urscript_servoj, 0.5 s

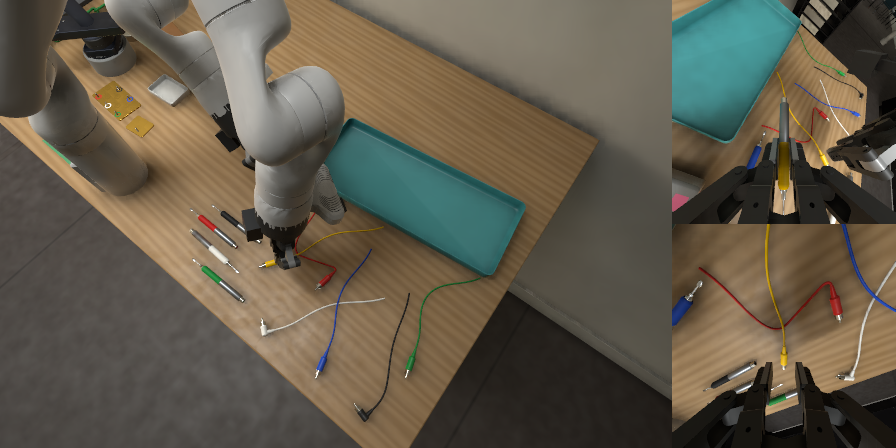R joints -1 41 42 110 -23 48 -114, 375 -549 71, -20 -4 -98, 21 -98 0, 26. L joints 91 66 44 66 -45 20 -37, 399 -424 97, 48 -52 -71, -27 -85 44, 11. Camera 456 -775 654, 3 40 -92, 99 -12 -2
servoj([-0.0185, 0.7152, 0.7305, 1.9149, -0.4082, 0.8401, -1.9848]) # right
rq_move(178) # right
servoj([1.5865, 1.1469, 0.7618, 1.1454, -0.7896, 0.3408, -0.6497]) # left
rq_move(223) # left

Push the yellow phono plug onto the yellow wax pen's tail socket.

servoj([-0.0446, 0.7389, 0.7121, 1.9526, -0.4333, 0.7818, -1.9570]) # right
servoj([1.5830, 1.1457, 0.7586, 1.1438, -0.7896, 0.3417, -0.6471]) # left
rq_move(255) # left
